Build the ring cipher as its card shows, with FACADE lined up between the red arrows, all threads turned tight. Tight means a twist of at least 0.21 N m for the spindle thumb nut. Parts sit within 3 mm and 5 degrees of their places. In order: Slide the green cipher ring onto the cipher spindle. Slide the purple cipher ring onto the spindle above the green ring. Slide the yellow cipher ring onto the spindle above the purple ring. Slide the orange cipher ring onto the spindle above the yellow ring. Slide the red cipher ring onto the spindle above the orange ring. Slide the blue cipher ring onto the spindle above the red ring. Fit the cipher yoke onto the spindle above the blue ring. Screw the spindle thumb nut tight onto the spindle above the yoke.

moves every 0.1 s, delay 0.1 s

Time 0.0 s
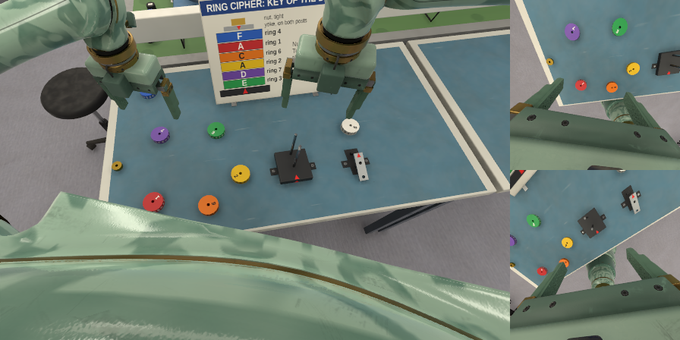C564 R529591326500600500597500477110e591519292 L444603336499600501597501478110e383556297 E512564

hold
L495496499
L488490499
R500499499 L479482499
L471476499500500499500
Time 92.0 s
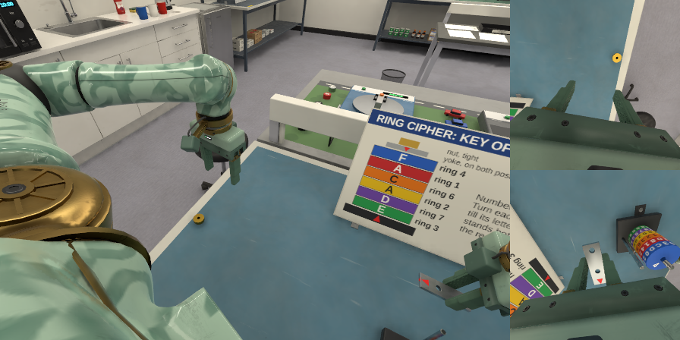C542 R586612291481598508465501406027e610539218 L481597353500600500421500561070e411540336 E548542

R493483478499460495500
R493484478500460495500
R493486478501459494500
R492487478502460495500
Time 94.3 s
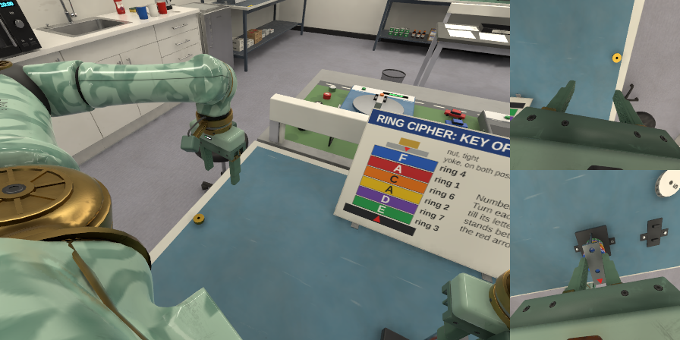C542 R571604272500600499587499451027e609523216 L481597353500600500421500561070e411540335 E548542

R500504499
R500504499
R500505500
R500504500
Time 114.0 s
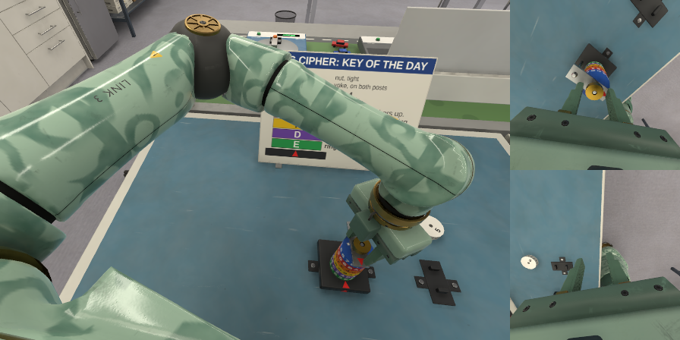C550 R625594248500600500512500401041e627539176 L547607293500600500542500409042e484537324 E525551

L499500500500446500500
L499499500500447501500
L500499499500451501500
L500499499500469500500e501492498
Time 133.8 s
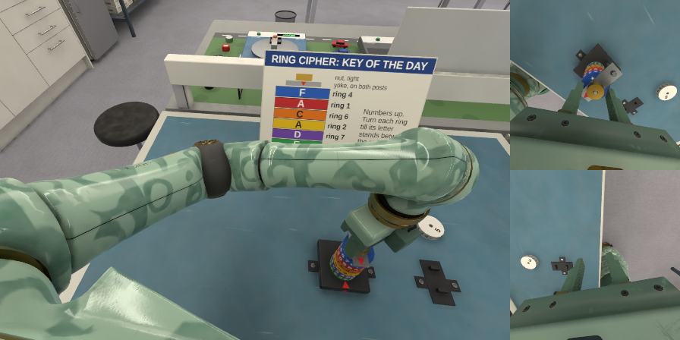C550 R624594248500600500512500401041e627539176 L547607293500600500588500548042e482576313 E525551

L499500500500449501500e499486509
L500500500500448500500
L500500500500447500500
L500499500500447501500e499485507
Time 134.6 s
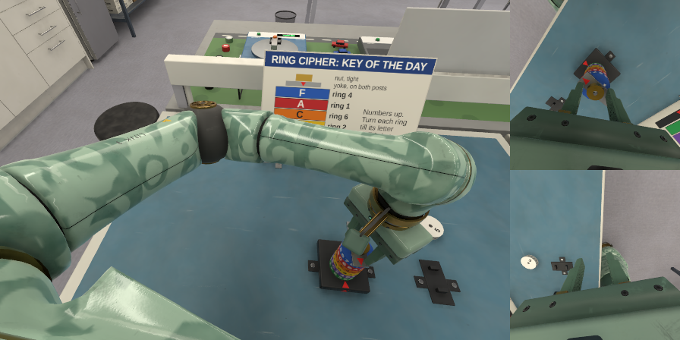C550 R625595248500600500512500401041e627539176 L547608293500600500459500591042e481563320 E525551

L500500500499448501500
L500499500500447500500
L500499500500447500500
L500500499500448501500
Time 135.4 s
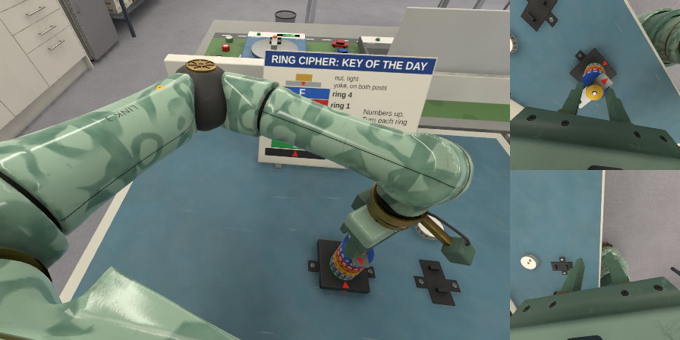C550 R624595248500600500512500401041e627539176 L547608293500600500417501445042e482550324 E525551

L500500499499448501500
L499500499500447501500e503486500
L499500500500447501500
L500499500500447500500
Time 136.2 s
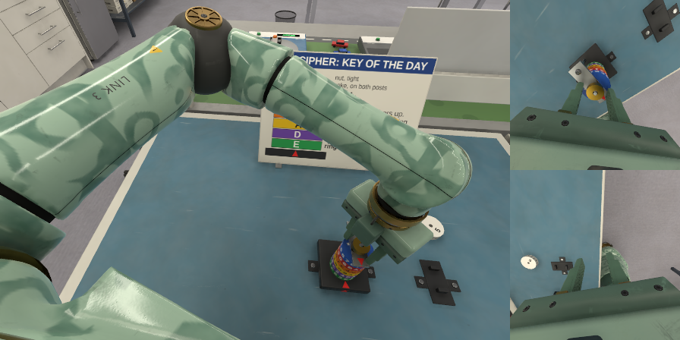C550 R624594248500600500512500401041e627539176 L547608293500600500559500419042e484535323 E525551

L500499499500447500500
L499499500500452500500
L499500500500470500500
hold
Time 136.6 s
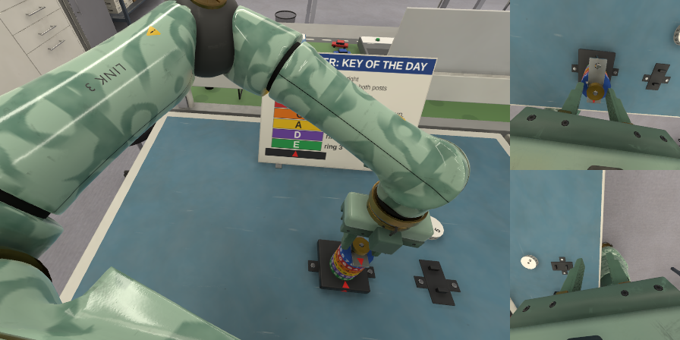C550 R625595248500600500512500401041e627539176 L547608293500600500598500481042e486528322 E525551

hold
hold
L500499500500500500460
L500500500500500500460
L500500500500500500460
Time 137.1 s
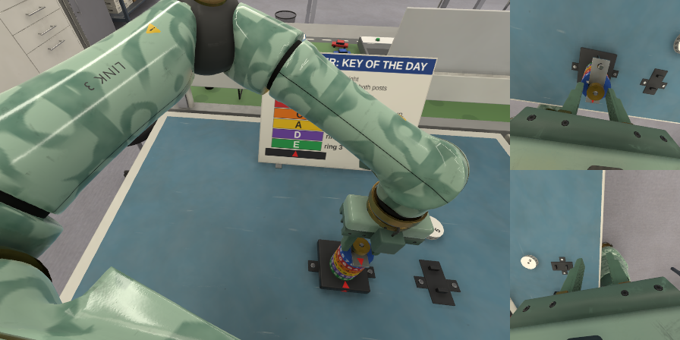C550 R625595248500600500512500401041e627539176 L547608293500600500599500485040e486527322 E525551

hold
L499500500500513500500
L499500499500534500500
L499500499500548500500
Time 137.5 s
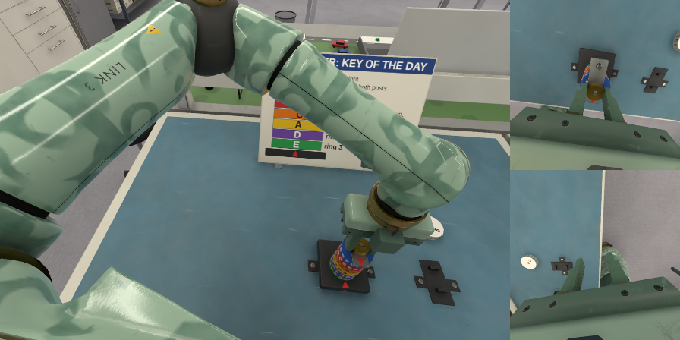C550 R624595248500600500512500401041e627539176 L547608293500600500597500477028e486528322 E525551

L499500499500552500500
L499500499499553499500
L499500499499553499500
L499500499500553499500
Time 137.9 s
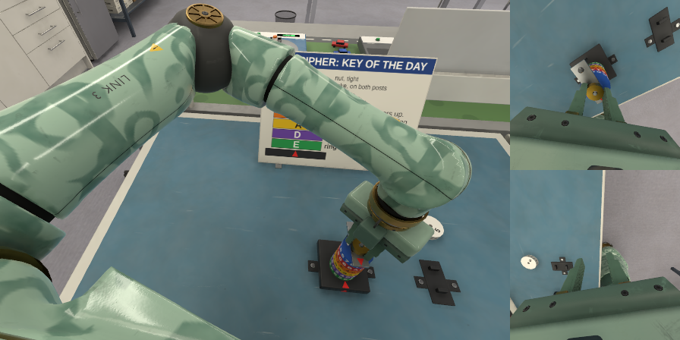C550 R624595248500600500512500401041e627539176 L547608293500600500554500416028e484535323 E525551

L499499499500552499500e496520502
L500499499500553499500
L500499499499553499500
L500499499499552499500
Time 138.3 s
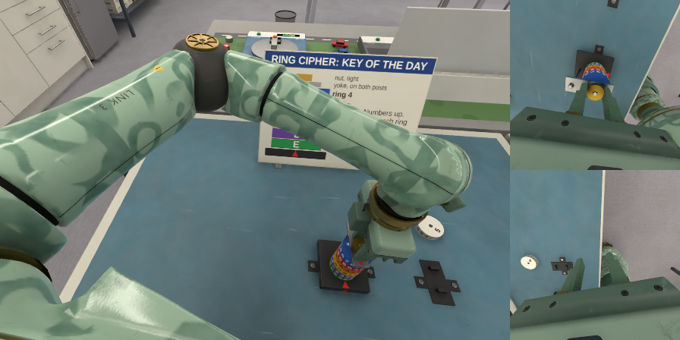C550 R624595248500600500512500401041e627539176 L547608293500600500475500403028e483543324 E525551

L499499499500553500500
L499499499500553500500
L499499499500552499500
L499499499500553499500e498519497
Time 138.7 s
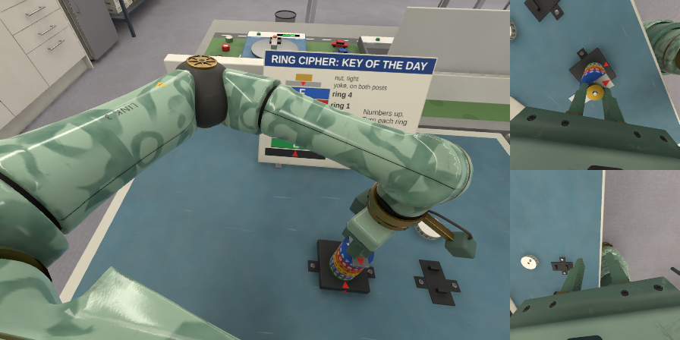C550 R624595248500600500512500401041e626539176 L547608293500600500413500451028e482549324 E525551

L499499499500553499500
L499499499500552499500
L499499499500553499500
L499499499500553499500e499517495
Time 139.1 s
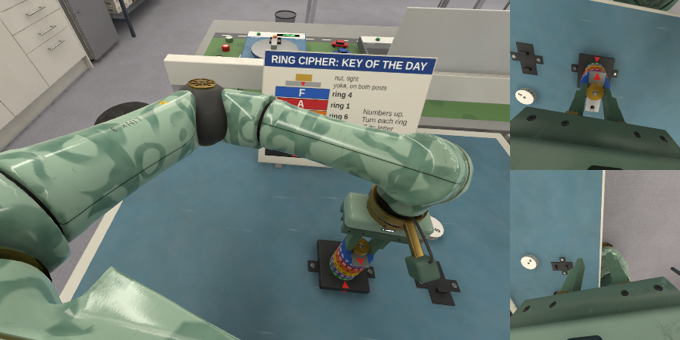C550 R624595248500600500512500401041e626539176 L547608293500600500404500530028e481557322 E525551

L499499499500552499500
L499499499500552499500
L499499499500553499500
L499499499500553499500e500517493
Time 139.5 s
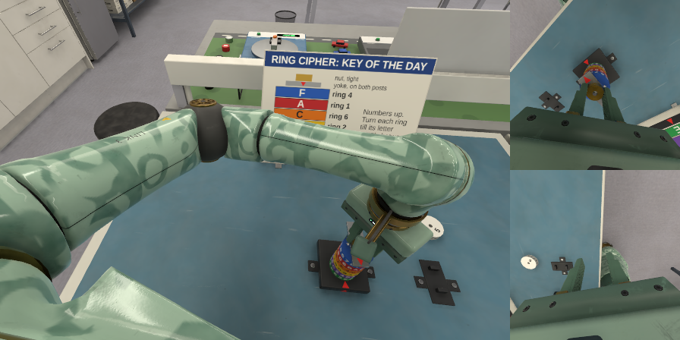C550 R624595248500600500512500401041e627539176 L547608293500600500456500590027e481563320 E525551

L499499500500554499500
L500499499499555499500
L500500499499555500500e501517490
L500500499499554500500
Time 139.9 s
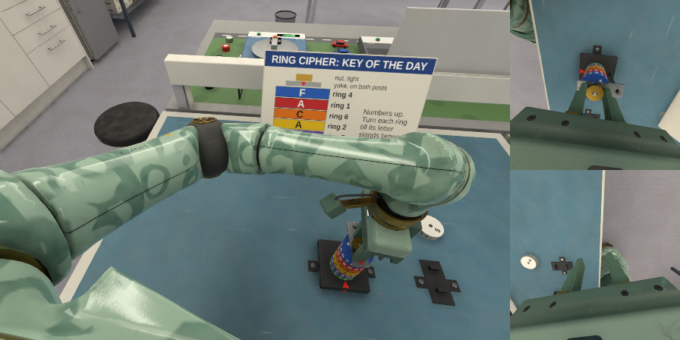C550 R624595248500600500512500401041e627539176 L547608293500600501534499594028e481570317 E525551

L499500499499553499500
L499500499499541499500
L499500499500520500500
hold
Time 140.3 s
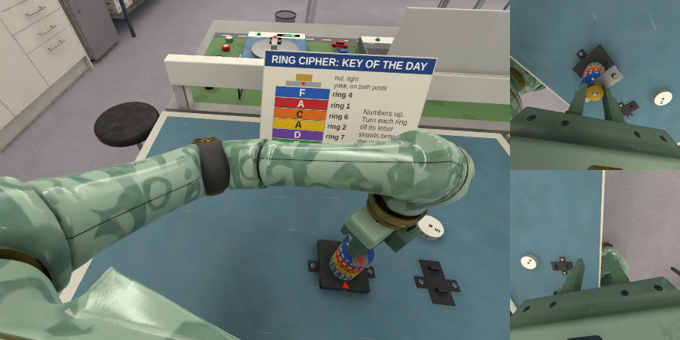C550 R624595248500600500512500401041e627539176 L547608293500600500588500547029e481576313 E525551

hold
L500500499499500500519
hold
hold
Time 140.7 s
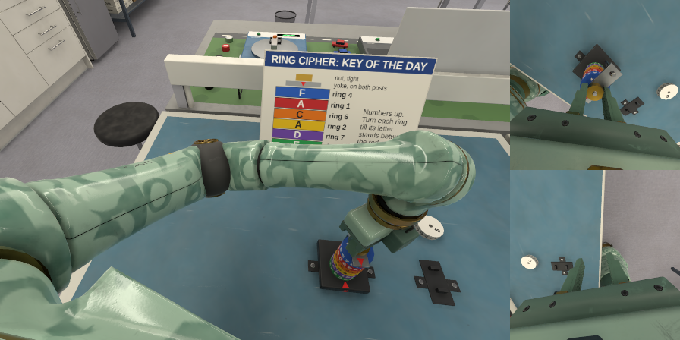C550 R625595248500600500512500401041e627539176 L547608293500600500591500542029e482576313 E525551

hold
L499498500
L498489500
L497479500e502483509
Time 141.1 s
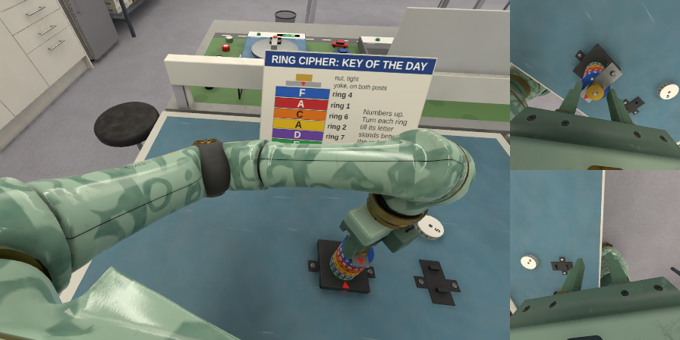C550 R624595248500600500512500401041e627539176 L547607293500600499591500542046e482576313 E525551

L490471503500499500500e497475516
L481467508500497501500e488469523
L469473513500492501500
L459482516500488500500
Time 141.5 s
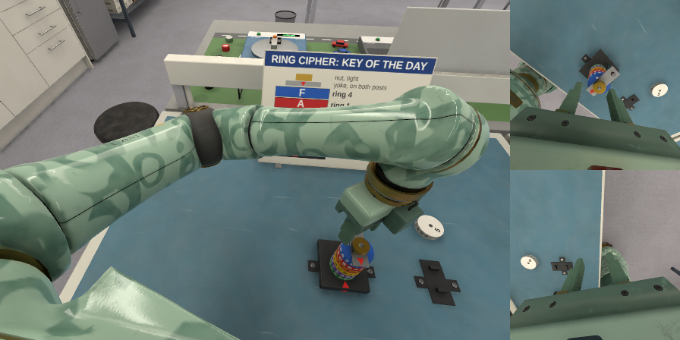C550 R624594248500600500512500401041e627539176 L543596295500600500590500544046e479565320 E525551

L455487517500486500500
L456489517500486501500
L460491516500487501500
L465492514499489501500
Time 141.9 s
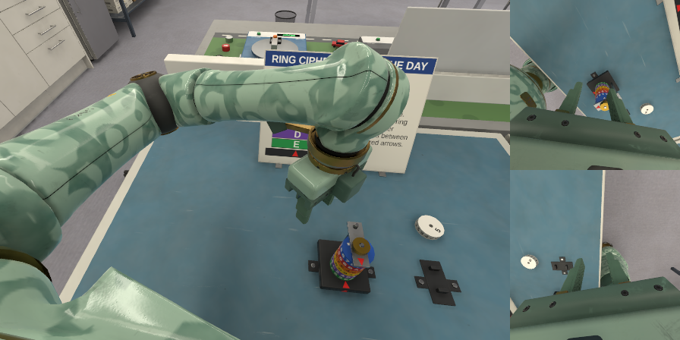C550 R625594248500600500512500401041e627539176 L525589302501600500580499560046e462557330 E525551

L474494510499492501500e473494504
L483496506500495501500e484497502
L492498503500497501500
hold
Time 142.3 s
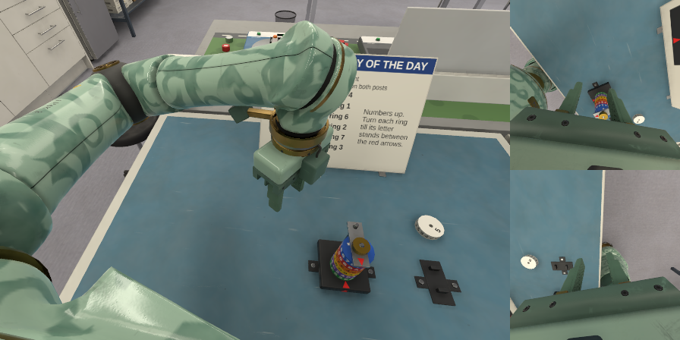C550 R624594248500600500512500401041e627539176 L513586307500600500571500570046e449554332 E525551

hold
L499500499
hold
hold
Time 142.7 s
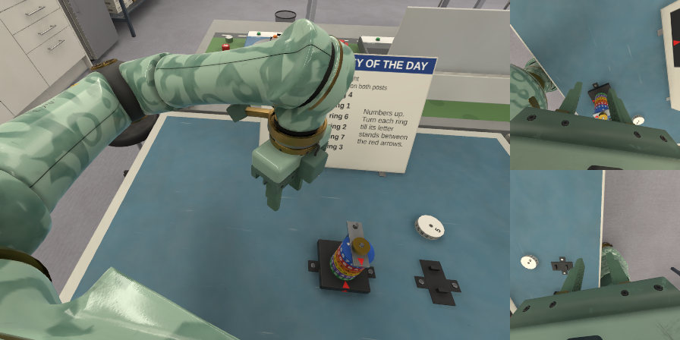C550 R624594248500600500512500401041e627539176 L512586307500600500571500571046e449554333 E525551

hold
hold
hold
hold
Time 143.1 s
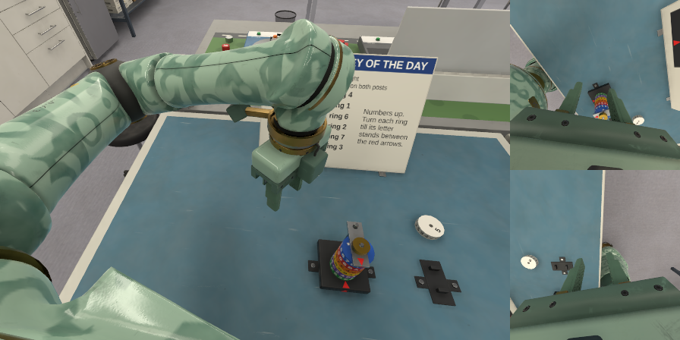C550 R624594248500600500512500401041e627539176 L512586307500600500571501571046e448554333 E525551

hold
hold
hold
hold
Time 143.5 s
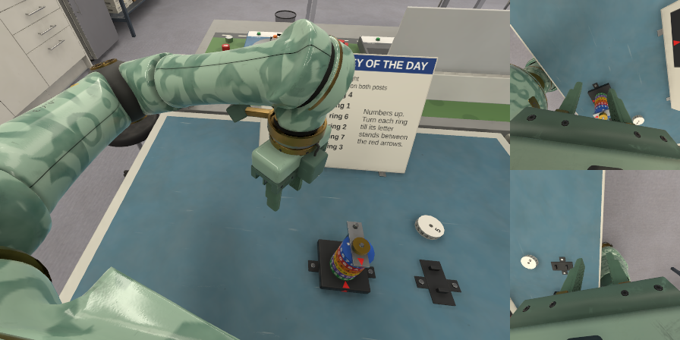C550 R624594248500600500512500401041e627539176 L512586307500600500571501571046e449554333 E525551

done
